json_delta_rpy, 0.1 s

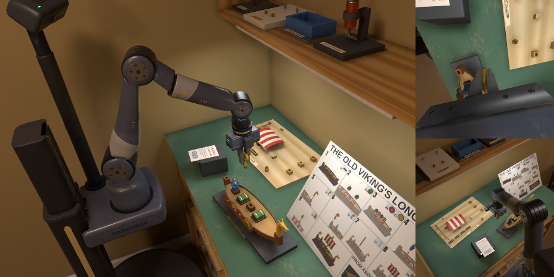R 478 -120 138, 0 0 -100, 99 11 0, 12. Base. Camera 97 -1007 891, 23 80 -56, 93 -35 -12

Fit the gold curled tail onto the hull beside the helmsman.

{"arm": {"position": {"x": -20.7, "y": -0.5, "z": 4.3}, "rotation": {"roll": 0.0, "pitch": 0.0, "yaw": 0.2}, "grip": 0.00}}
